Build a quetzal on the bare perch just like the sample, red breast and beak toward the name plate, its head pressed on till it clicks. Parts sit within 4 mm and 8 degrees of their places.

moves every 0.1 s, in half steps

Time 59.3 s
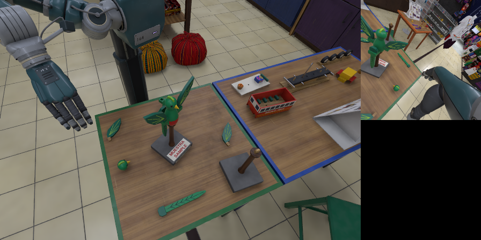C555 R428603330500600500566500425096t515488623i521606624m504606625r487607622l472604602e350551402

R502500502
hold
Ri501500500r500489501l500498501
Ri502500500m501500500r500458494l502476507
Ri502500500m502500500r502437467l506446496
Rr503450448l507439468
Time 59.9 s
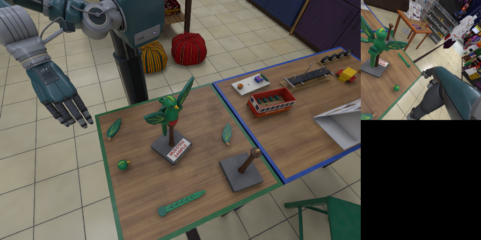C555 R428603330500600500566500425096t515488623i523605624m505606625r488562613l474576609e350551402

Rl505462455
Rl501489465
Rl500500486
Rr500501495l501500495
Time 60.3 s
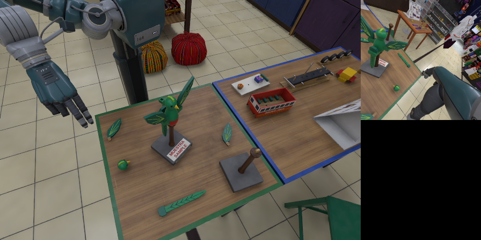C555 R428603330500600500566500425096t515488623i523606624m506606625r490539571l478538563e350551402

Rl501501497e493518493
Rr500500498l501500498e484542482
Rr500500499l500501499e479560473
R504498500e481564472
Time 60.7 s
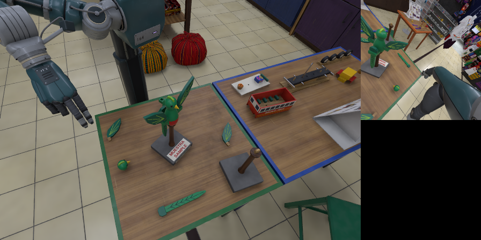C555 R428603330500600500566500425096t515488623i523606624m506606625r490540567l479538560e347558399

Re485564470
Re489562471
Re493558473
R504500502e495558473
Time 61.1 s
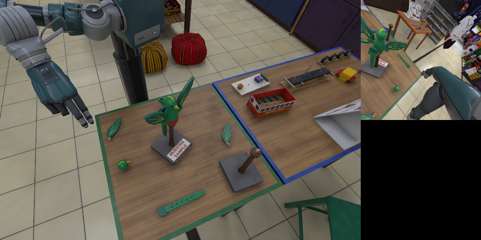C555 R428603330500600500566500424096t515488623i523606624m506606625r490540566l479539560e345571393

Re499554474
R504498502e501548476
Re502544478
R504498502498498502500e504538480
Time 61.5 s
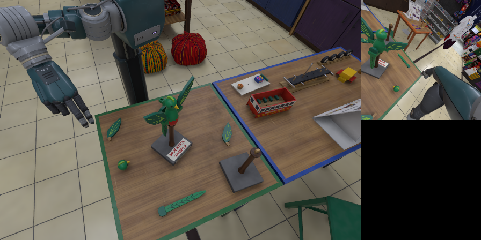C555 R428603330500600501565500424096t515488623i523606624m506606625r490540566l479539560e345581388

Re504538482
Re506536483
Re506534483
R502498502e506530483
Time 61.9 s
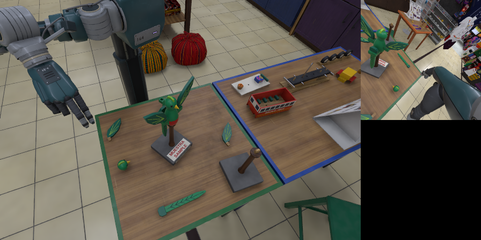C555 R428603330500600500566500425096t515488623i523606624m506606625r490540566l479539560e346589384

R504498502t500502500i500495501m500498500
R514508518509506495500t500507501i500490501m500493500
R528520537519512488500t500512501i501486501m500488500
R540532557530516481500t500514501i501488500m500488500
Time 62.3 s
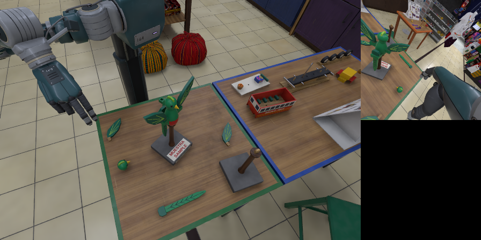C555 R431605334504600506563502422087t515495624i523595626m506599625r490540566l479539560e347591383

R545540567541518476500t500512500i500489500m500488500
R546544574549520477500t500511500i500489500m500488500
R546546578553522480500t500513500i500488500m500488500
R544546577556520484500t500512500i500496500m501488500
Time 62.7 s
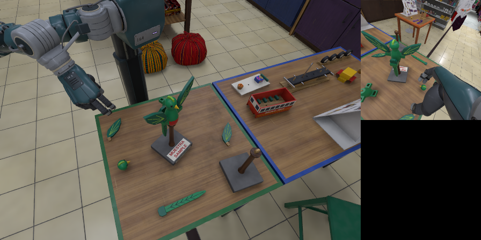C555 R441614350522591536553520417056t515510624i524580626m506583625r490540566l479539560e346590385

R542546577558518488500t500504500i500495500m501495500
R542544577559516497500t500502500m500496500e508508479
R540544577560512505500t500501500e514510465
R538542577559510513500t501514498i499493499m500492498r500500498l500500498
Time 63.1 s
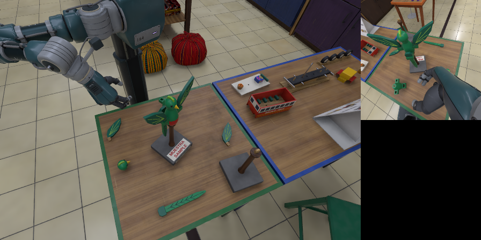C555 R450623367531567567544552427044t515516624i524575626m506576625r490540566l479539560e347591381

R535540578556508520500t500502500i500500499m500499500r500500499l500500499
R531538580551504532500i500501500r499500500
R527536580544500541500r500500501l500500501
R526534575535498548500
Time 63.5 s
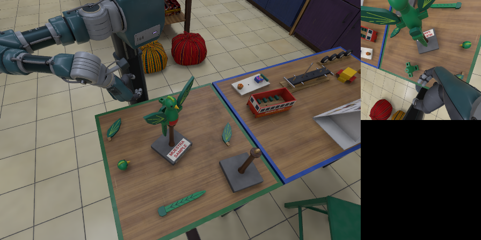C555 R457631384523543587526584452041t515519624i524575625m506575625r490540566l479539559e357590367

R522532569524498553500
R519530563514496558500
R518528556501496561500
R517526546489496561500e635508425
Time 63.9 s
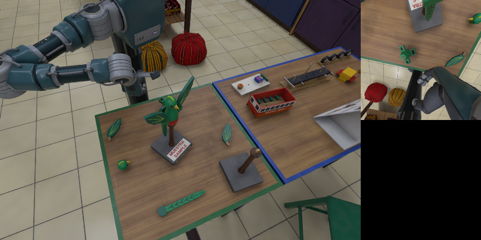C555 R460637397504538593490592463041t515519624i524575625m506575625r490540566l479539560e379594348

R518524540481496558500e642500438
R519522530474498555500e645484450
R519522524466498551500e649476465
R522518517458498548500e653480481
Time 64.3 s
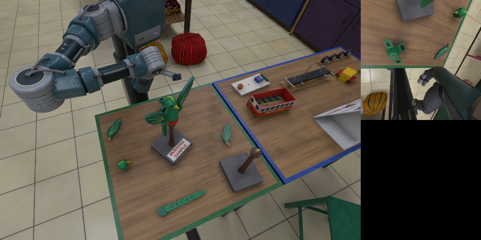C555 R464643403484551584457573448041t515519624i524575625m506575625r490540566l479539560e411591337

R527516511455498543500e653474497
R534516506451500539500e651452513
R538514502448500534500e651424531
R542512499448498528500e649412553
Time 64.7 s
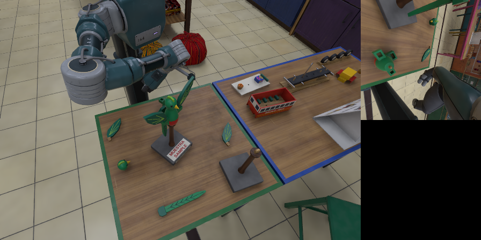C555 R470647404466570563440536428041t515519624i524575625m506575625r490540566l479539560e444581340

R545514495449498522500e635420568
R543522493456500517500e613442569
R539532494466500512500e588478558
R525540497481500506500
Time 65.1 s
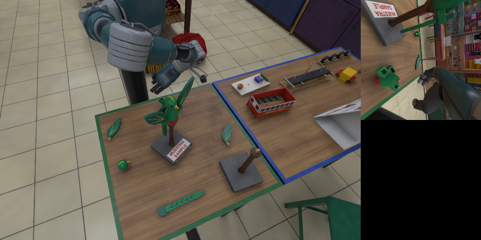C555 R479652402454580539438503422041t515519624i524575625m506575625r490540566l479539560e469569353

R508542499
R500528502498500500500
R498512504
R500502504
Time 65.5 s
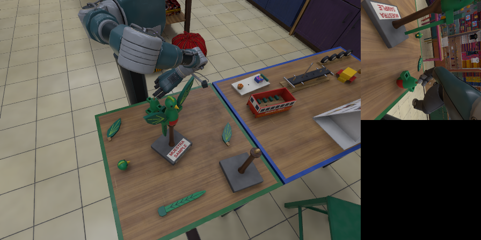C555 R480658401454581537438500422041t515519624i524575625m506575625r490540566l479539560e473573355

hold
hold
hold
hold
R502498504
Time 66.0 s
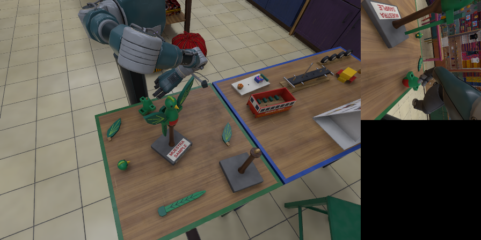C555 R480658401454581537438500422041t515519624i524575625m506575625r490540566l479539560e473573355

hold
hold
hold
R511520505505492489500
R527540507513484475500
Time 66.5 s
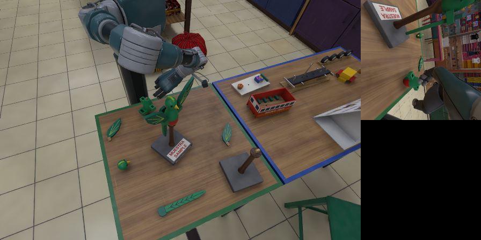C555 R481659402455582537440503420041t515519624i524575625m506575625r490540566l479539560e473574355

R543552509520476464500
R555552510523470456500
R567544516526460451500e476534477
R574534522526454449500e473544475
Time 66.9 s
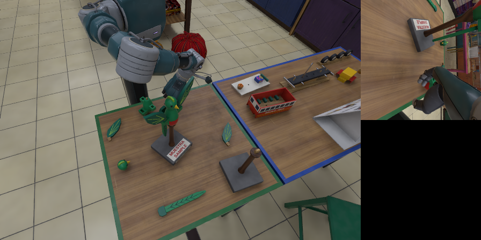C555 R493670404472586543463531412041t515519624i524575625m506575625r490540566l479539560e470580352

R575520527526450449500
R571508530524446450500
R564498535520444452500
R558490541518442452500
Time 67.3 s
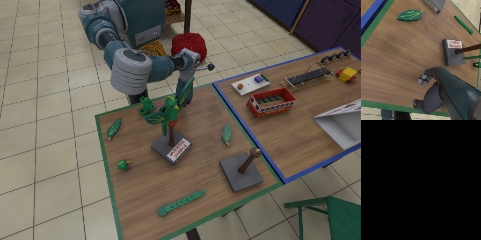C555 R508673409485586549512551415041t515519624i524575625m506575625r490540566l479539560e466585348

R550482542517440454500
R541476543515438455500e475504487
R531472546511438457500e477500487
R523468549509438457500e479498490
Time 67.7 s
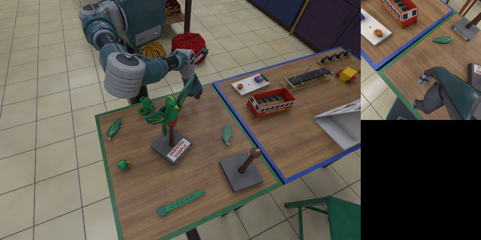C555 R518668418490584553562546437041t515519624i524575625m506575625r490540566l479539560e461586346

R513466548507438457500
R507468547505436456500
R499468546503436458500
R491468545503436458500
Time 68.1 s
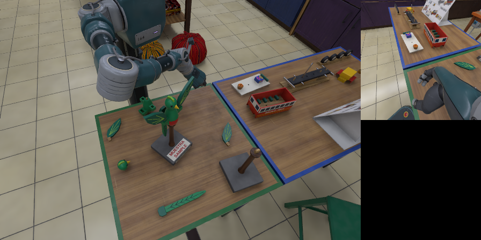C555 R520661427492586551594523475041t515519624i524575625m506575625r490540566l479539560e457586344

R483470542501436458500e477490491
R477472540499436458500
R472474537499438458500
R466476534499438460500
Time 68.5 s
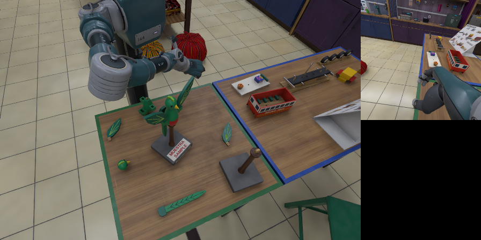C555 R516655435497588547597492521041t515519624i524575625m506575625r490540566l479539560e453584342

R460478530497436459500
R459482528497436459500
R455486523497438457500
R456488519498442462500
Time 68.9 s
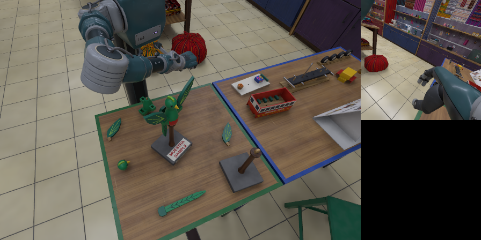C555 R507651440504590544571467562041t515519624i524575625m506575625r490540566l479539560e452578343

R469494511499464476500
R489498505499486492500
R500500504
hold
